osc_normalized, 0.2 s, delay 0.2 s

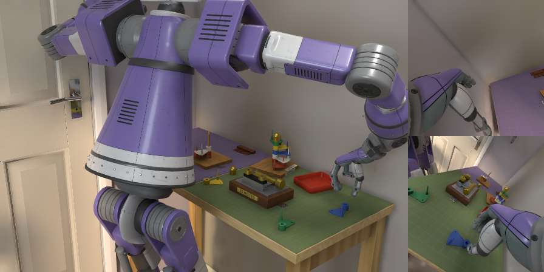R 308 -416 864, 0 0 -100, 28 96 0, 36, tips 15 21 124, 24 72 125, 7 72 125, -10 40 66. L 423 400 1178, 0 0 -100, -100 0 0, 96, tips 15 12 123, 21 -106 124, 4 -106 125, -13 -107 122. Base. Camera -916 -731 1420, 79 52 -32, 55 -83 1

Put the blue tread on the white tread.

[-0.002, 0.002, -0.112, 0.000, 0.000, 0.000, 0.26, 0.000, 0.000, 0.000, 0.000, 0.000, 0.000, 0.000, 0.000, 0.000, 0.000, 0.000, 0.000, 0.000, 0.000, 0.000, 0.000, 0.000, 0.000, -1.00, 0.000, 0.000, 0.000, 0.000, 0.000, 0.000, 0.000, 0.000, 0.000, 0.000, 0.000, 0.000, 0.000, 0.000, 0.000]
